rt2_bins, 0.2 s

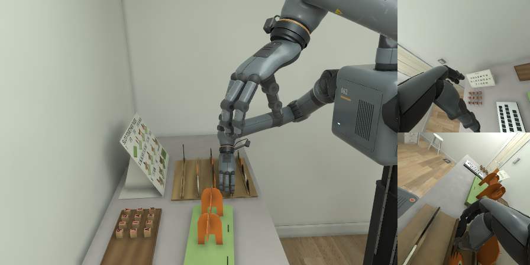R 456 -286 41, 0 -1 -100, 25 97 0, 48, tips 17 15 124, 26 78 125, 6 81 126, -15 76 121. L 539 333 533, 0 0 -100, -91 -42 0, 96, tips 17 13 122, 29 -106 123, 6 -107 125, -18 -107 121. Base. Camera 686 844 701, -9 -94 -34, -99 11 -4

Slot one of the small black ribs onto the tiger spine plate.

0 128 128 130 128 128 128 134 128 128 128 128 128 128 128 134 129 127 134 128 128 128 128 128 128 128 0 128 128 128 128 128 128 128 128 128 128 128 128 128 128 128
